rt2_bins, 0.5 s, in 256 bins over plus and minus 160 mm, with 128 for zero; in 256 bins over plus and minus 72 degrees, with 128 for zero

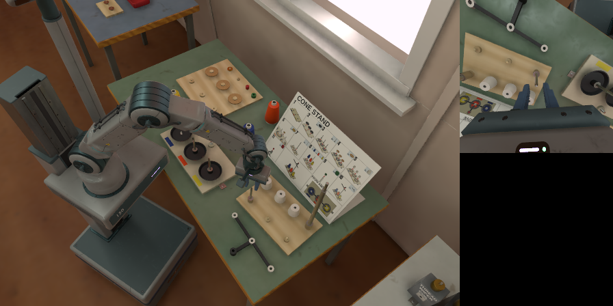R 520 252 142, 0 1 -100, -99 -14 0, 27. Base. Camera 787 -326 1236, -30 49 -82, 85 52 0

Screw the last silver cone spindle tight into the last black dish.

0 129 129 105 128 128 128 192 128 128 128
